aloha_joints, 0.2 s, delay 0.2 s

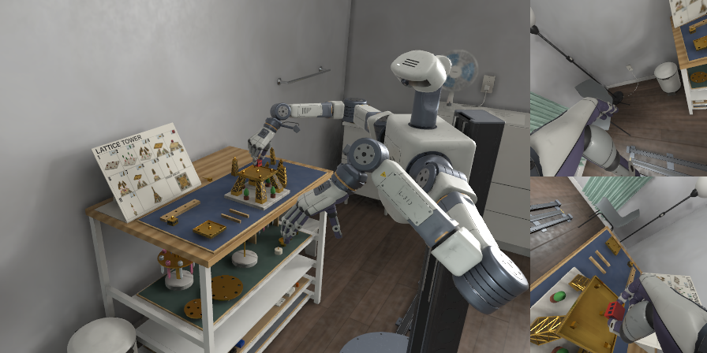R joints 72 84 -71 99 104 -55 -49, 529 -432 163, 21 -15 -96, 58 81 0, 11, tips 15 29 124, 15 64 125, 7 45 63, -10 42 56, -22 42 51. L joints 20 81 15 131 83 -94 39, 405 363 299, 0 0 -100, -100 0 0, 96, tips 15 12 123, 21 -106 124, 4 -106 125, -13 -107 122, -28 -104 102. Torso joints 656. Base. Camera 530 1212 806, -2 -92 -40, -100 2 1
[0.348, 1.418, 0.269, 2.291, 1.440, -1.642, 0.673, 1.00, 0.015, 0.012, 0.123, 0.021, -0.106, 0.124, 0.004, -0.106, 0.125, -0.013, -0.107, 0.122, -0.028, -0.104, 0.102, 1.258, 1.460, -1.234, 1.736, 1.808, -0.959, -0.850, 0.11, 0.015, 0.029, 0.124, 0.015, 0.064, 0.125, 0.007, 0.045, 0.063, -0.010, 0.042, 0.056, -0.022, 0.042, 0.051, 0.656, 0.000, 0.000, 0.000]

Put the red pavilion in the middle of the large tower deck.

[0.350, 1.422, 0.264, 2.290, 1.440, -1.638, 0.674, 1.00, 0.015, 0.012, 0.123, 0.021, -0.106, 0.124, 0.004, -0.106, 0.125, -0.013, -0.107, 0.122, -0.028, -0.104, 0.102, 1.252, 1.459, -1.237, 1.729, 1.816, -0.957, -0.862, 0.00, 0.016, 0.045, 0.119, 0.018, 0.048, 0.119, 0.007, 0.044, 0.063, -0.011, 0.042, 0.057, -0.021, 0.041, 0.052, 0.656, 0.000, 0.000, 0.000]
